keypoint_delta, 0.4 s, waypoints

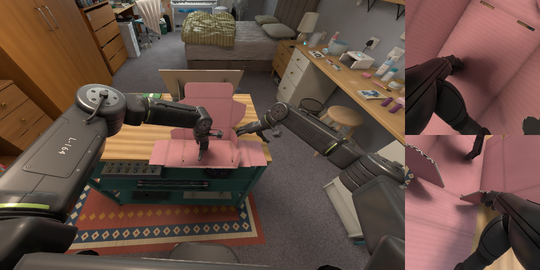R 231 543 435, 15 99 -5, -92 16 36, 81, tips 13 -31 89, 17 109 90, 3 111 91, -11 111 88, -25 104 71. L -1 558 360, -14 81 -57, -19 -59 -79, 81, tips 13 31 89, 17 -110 89, 3 -111 91, -11 -111 88, -26 -105 70. Base. Camera 1401, 0 76 65, 100 0 0

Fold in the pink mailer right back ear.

R458499494501499496502501496t501499500i501502500m500499499r500500500l499501498 L499512500498488494497497487t500500500i500499500m501495499r500500500l500500500 B500500500
